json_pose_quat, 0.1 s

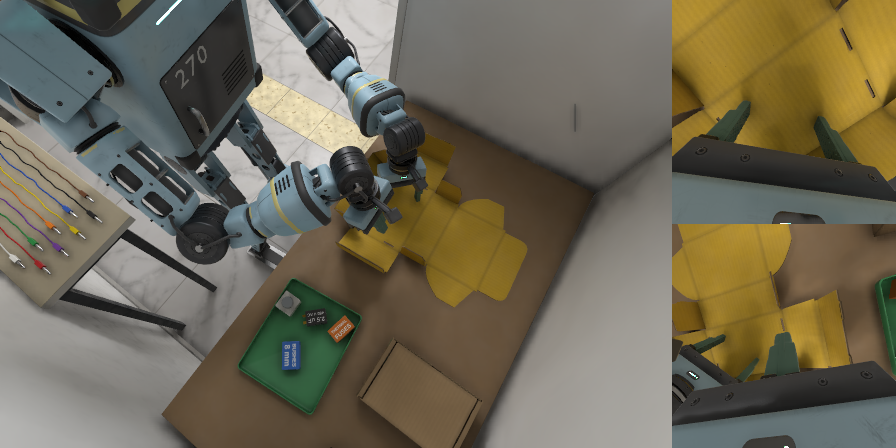R 533 -96 119, 36 2 -93, -11 -99 -6, 0. L 532 40 17, 17 -21 -96, -79 -61 0, 90. Base. Camera 608 -405 876, -21 33 -92, 89 46 -4
{"right": {"position": [0.533, -0.096, 0.119], "rotation": [0.021, -0.981, 0.058, -0.183], "gripper": 0.000}, "left": {"position": [0.532, 0.040, 0.017], "rotation": [0.060, 0.890, -0.435, 0.123], "gripper": 0.090}, "base": [0.000, 0.000, 0.000]}

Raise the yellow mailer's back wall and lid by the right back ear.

{"right": {"position": [0.583, -0.101, 0.110], "rotation": [0.017, -0.978, 0.057, -0.198]}, "left": {"position": [0.529, 0.041, -0.004], "rotation": [0.057, 0.889, -0.440, 0.116]}}
